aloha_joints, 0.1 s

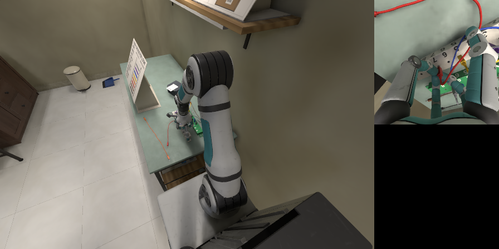R joints 8 30 114 -4 38 81, 527 -74 40, -4 -4 -100, 8 -100 4, 2, tips 0 -9 132, 89 -28 145, 5 12 134, -4 4 129, -89 -29 145. Torso joints 640. Base. Head -25 51. Camera 10 154 780, 57 -27 -78, -42 -91 0
[0.135, 0.520, 1.987, -0.070, 0.667, 1.407, 0.01, 0.000, -0.009, 0.132, 0.089, -0.028, 0.145, 0.005, 0.012, 0.134, -0.004, 0.004, 0.129, -0.089, -0.029, 0.145, 0.640, 0.000, 0.000, 0.000, -0.438, 0.893]

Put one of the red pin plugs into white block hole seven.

[0.135, 0.527, 1.986, -0.071, 0.664, 1.408, 0.00, 0.000, 0.000, 0.126, 0.091, -0.029, 0.144, 0.001, 0.000, 0.126, -0.001, 0.002, 0.127, -0.090, -0.029, 0.144, 0.640, 0.000, 0.000, 0.000, -0.438, 0.893]
